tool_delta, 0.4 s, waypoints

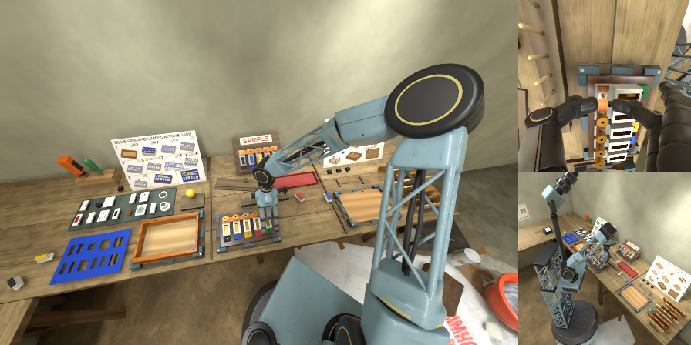R 35 792 373, 2 99 -14, 18 -15 -97, 19, tips 0 -22 158, 30 100 174, 0 20 160, -30 99 174. Base. Head 35 52. Camera 863, 0 79 61, 100 0 0

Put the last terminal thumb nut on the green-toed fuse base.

R499503486506500500499t500500500i500523484m500499500r500522485 B500500500 E499500
